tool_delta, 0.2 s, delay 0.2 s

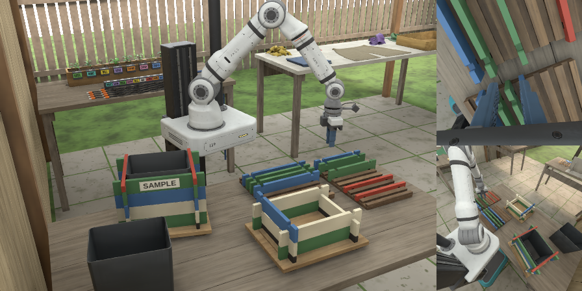R 432 703 1547, 0 100 0, 9 0 -100, 24. Base. Camera 880, -1 41 91, 100 3 0

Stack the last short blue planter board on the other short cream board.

R559423509501501473500 B500500500
